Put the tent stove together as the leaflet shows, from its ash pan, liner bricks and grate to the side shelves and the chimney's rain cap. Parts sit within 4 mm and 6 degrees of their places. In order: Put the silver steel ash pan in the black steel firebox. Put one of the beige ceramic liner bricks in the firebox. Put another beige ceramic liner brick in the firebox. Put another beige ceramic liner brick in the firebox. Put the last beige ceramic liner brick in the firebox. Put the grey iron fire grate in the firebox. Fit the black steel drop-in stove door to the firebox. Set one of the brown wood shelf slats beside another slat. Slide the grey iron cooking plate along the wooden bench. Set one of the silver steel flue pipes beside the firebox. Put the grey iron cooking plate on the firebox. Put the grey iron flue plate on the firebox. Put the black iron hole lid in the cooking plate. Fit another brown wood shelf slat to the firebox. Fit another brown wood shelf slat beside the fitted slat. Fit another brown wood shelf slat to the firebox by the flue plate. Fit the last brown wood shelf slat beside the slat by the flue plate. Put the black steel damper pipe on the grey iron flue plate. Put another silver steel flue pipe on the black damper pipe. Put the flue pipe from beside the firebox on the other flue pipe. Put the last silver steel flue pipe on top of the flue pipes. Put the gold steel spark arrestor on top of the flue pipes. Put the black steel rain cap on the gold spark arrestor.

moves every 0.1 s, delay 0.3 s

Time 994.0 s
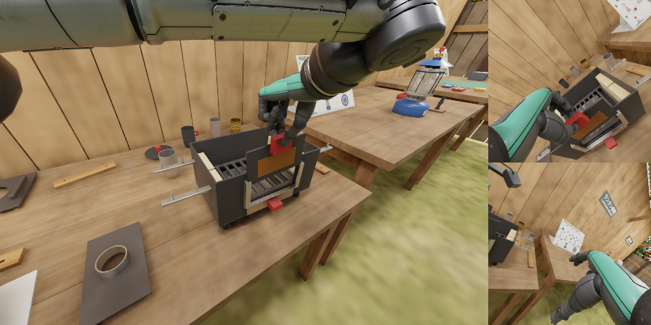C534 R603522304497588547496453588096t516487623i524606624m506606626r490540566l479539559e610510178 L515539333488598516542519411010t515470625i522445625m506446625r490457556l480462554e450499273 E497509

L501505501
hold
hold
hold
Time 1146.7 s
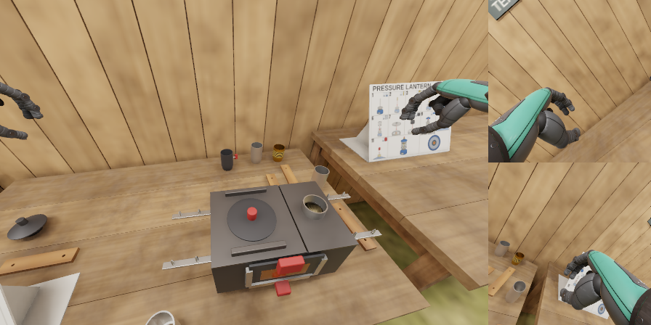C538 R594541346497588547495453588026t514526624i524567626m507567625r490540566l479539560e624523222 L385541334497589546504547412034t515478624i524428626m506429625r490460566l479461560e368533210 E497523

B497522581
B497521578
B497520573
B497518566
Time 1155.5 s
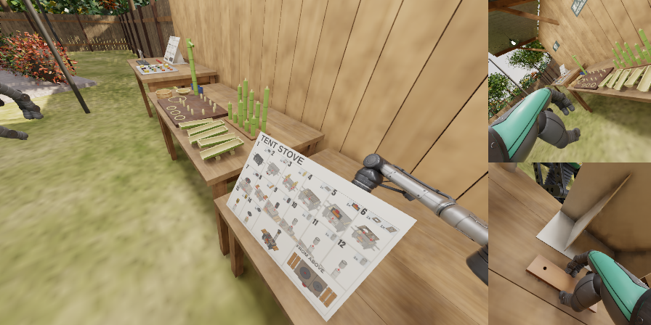C538 R580630338500600499416500446034t515522624i524570625m506570625r490540563l479539557e595564275 L385542334498589546504547412034t515478624i524428626m506429625r490460566l479461560e368533210 E497523

R500499500
R500497500
R500494500i497480494r500501498l500501498
R500489499
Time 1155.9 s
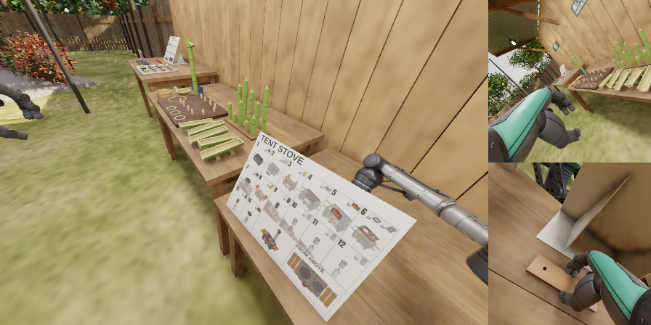C538 R580630338500600499416500446034t515522624i524570625m506570625r490540560l479539554e595564275 L385542334498588547504547412034t515478624i524428626m506429625r490460566l479461560e368533210 E497523

R500484499e509492497
R500484500r500501499l500501499e507491498
R500491500
hold
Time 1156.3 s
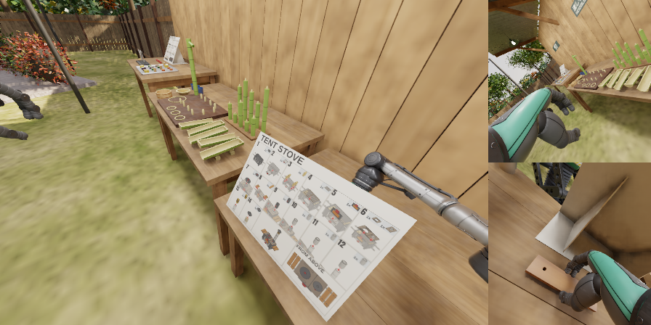C538 R580628338500600499416500446034t515522624i524570625m507570625r490541558l479540552e596564275 L385542334498589546504547412034t515478624i524428626m506429625r490460566l479461560e368533210 E497523

Rr499501499l500501500
hold
hold
R500488500
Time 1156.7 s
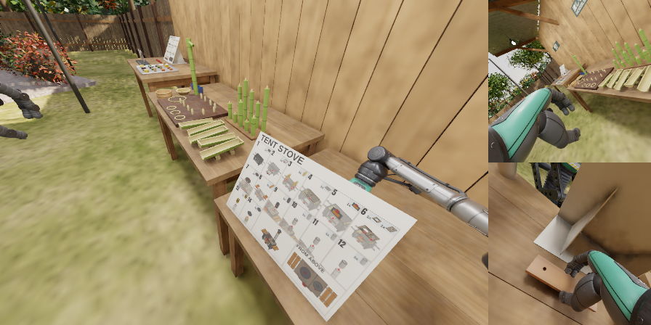C538 R580624338500600500416500446034t515522624i524570625m507570625r490542557l478541551e598561274 L385541334498588547504547412034t515478624i524428626m506429625r490460566l479461560e368533210 E497523

R500476500
R500465500
R500461499
R500456500
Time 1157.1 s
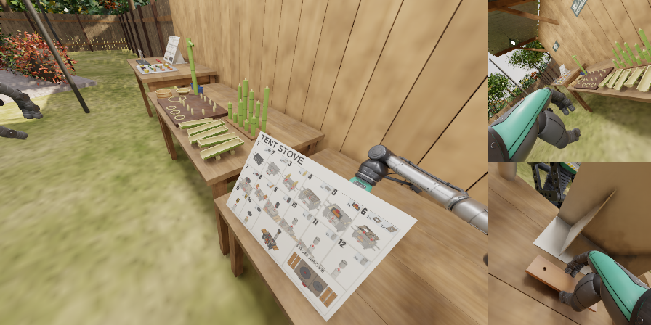C538 R580621338500600499416500446034t515522624i524570625m507570625r490542556l478542551e598561274 L385541334498589546504547412034t515478624i524428626m506429625r490460566l479461560e368533210 E497523

R501453500
R500455500
R500460500
R500466500
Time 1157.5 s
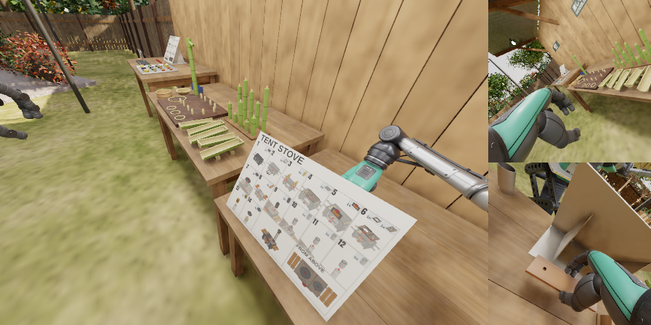C538 R580604338500600500416500446034t515522624i524570625m507570625r490542556l478542551e602556273 L385541334498588547504547412034t515478624i524428626m506429625r490460566l479461560e368533210 E497523

R500472500
R500483500
hold
hold
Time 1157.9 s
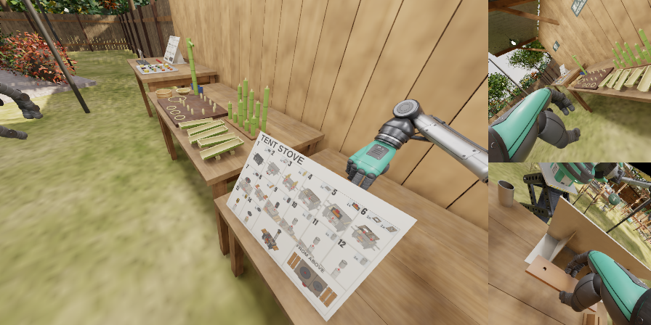C538 R580589338500600500416500446034t515522624i524570625m507570625r490542556l478542551e603551274 L385541334498588547504547412034t515478624i524428626m506429625r490460566l479461560e368533210 E497523

hold
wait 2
B495496496
B486489487
B476482477
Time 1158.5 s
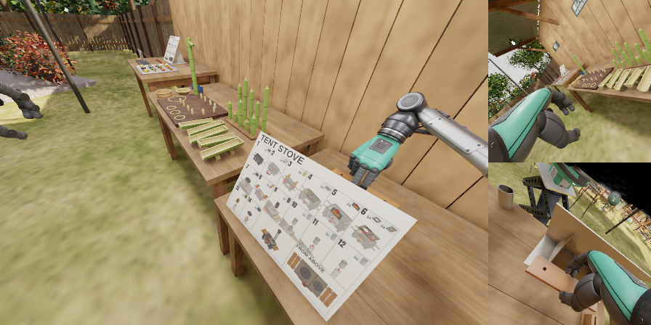C538 R580586338500600499416499446034t515522624i524570625m507570625r490542556l478542551e603550274 L385541334498589546504547412034t515478624i524428626m506429625r490460566l479461560e368533210 E497523

B467476469
B460471463
B456468459
B454467456
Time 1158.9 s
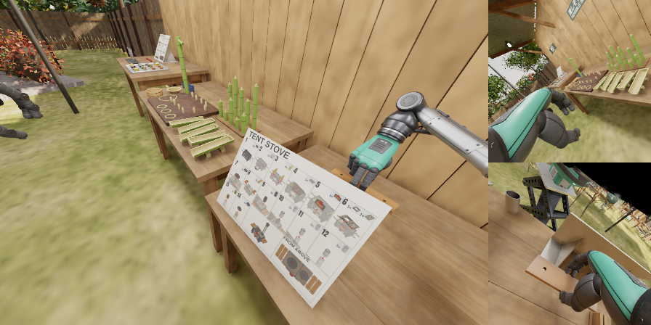C538 R580586338500600499416500446034t515522624i524570625m507570625r490542556l478542551e601550276 L385542334498589546505546412034t515478624i524428626m506429625r490460566l479461560e367532210 E497523

B454467457
B457469460
B463473465
B471478472
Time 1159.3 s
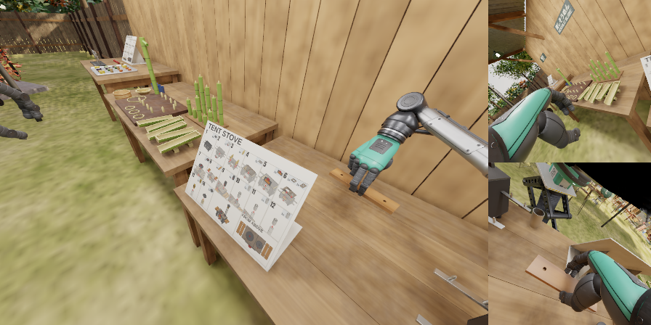C538 R580586338500600499416499446034t515522624i524570625m507570625r490542556l478542551e599550278 L385541334498589546504546412034t515478624i524428626m506429625r490460566l479461560e366532210 E497523

B480485481
R498500502500500499500 B490492491
Re502496499 B495494494
B492489489
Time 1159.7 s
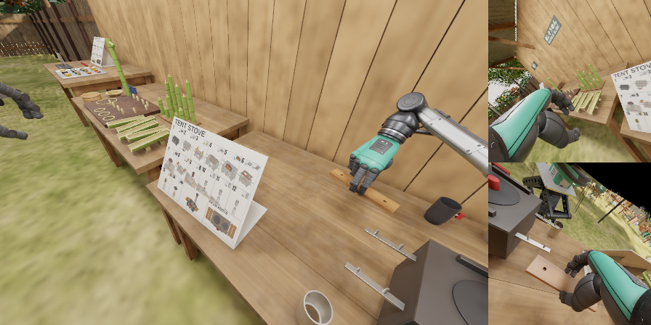C538 R580586338499600500416499446034t515522624i524570625m507570625r490542556l478542551e601550276 L385541334497588547504547412034t515478624i524428626m506429625r490460566l479461560e367533211 E497523

B484480480
B477472473
B472465467
B468461462
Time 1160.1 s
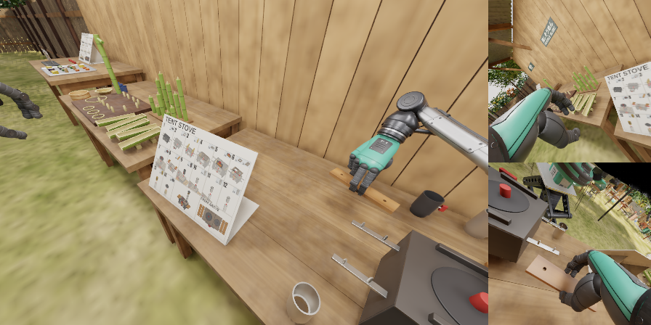C538 R580586337501600499416500446034t515522624i524570625m507570625r490542556l478542551e603549274 L385542334498589546505546411034t515478624i524428626m506429625r490460566l479461560e369532209 E497523

B467458460
B466458459
B467460460
B470463464
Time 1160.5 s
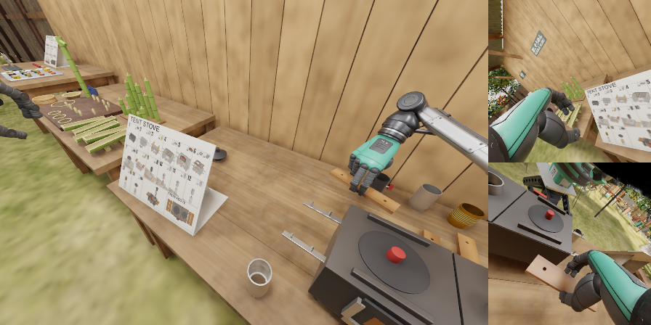C538 R580586338500600500416500446034t515522624i524570625m507570625r490542556l478542551e600549277 L385541334498589546504547412034t515478624i524428626m506429625r490460566l479461560e366532210 E497523

B475468470
B481476477
Rt505539484r500501500 B488485484
hold
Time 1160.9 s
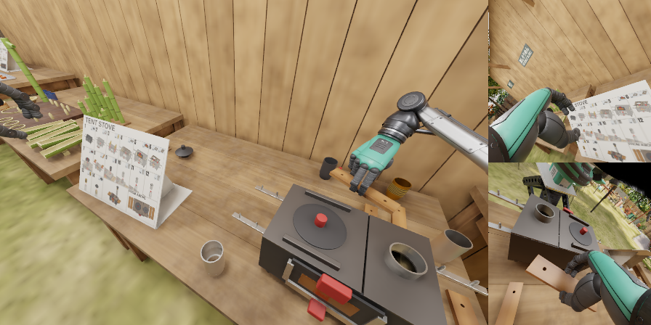C538 R580586338500600500416500446034t515522624i524570625m507570625r490542556l478542551e600549277 L385541334497588547504547412034t515478624i524428626m506429625r490460566l479461560e366533211 E497523

hold
hold
hold
hold
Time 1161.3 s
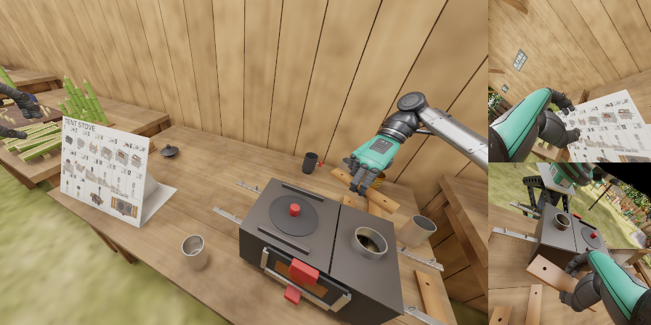C538 R580586338500600500416500446034t515522624i524570625m507571625r490543556l478542551e603549274 L385541334497588547504547412034t515478624i524428626m506429625r490460566l479461560e368533211 E497523

hold
hold
hold
hold
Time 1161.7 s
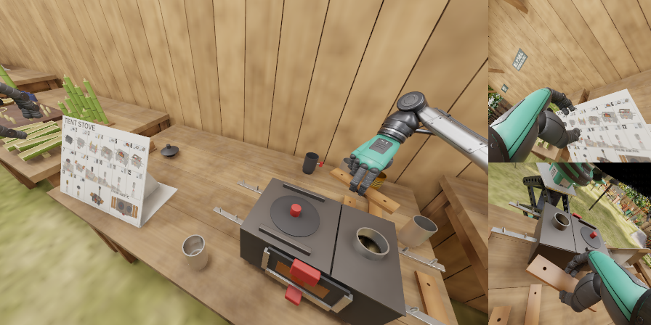C538 R580586338500600500416500446034t515522624i524570625m507571625r490543556l478542551e603549274 L385541334497588547504547412034t515478624i524428626m506429625r490460566l479461560e368533211 E497523

hold
R500497500
R496487499500502499500
R491476499501505499500e505488497
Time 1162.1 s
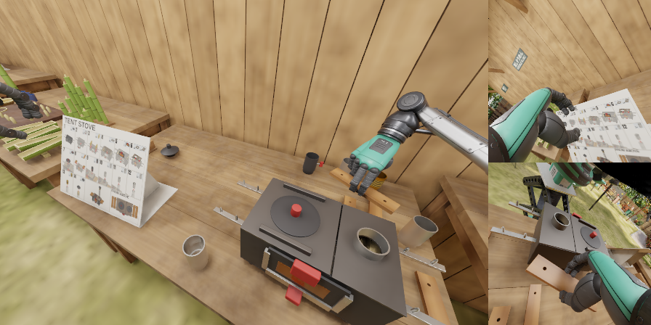C538 R580586338500600500416500446034t515522624i524570625m507571625r490543556l478542551e603549274 L385541334498589546505547412034t515478624i524428626m506429625r490460566l479461560e368533210 E497523

R479470498502509498500e507486496
R468469497502513497500e506489496
R454473497501517496500
R445476497502520495500
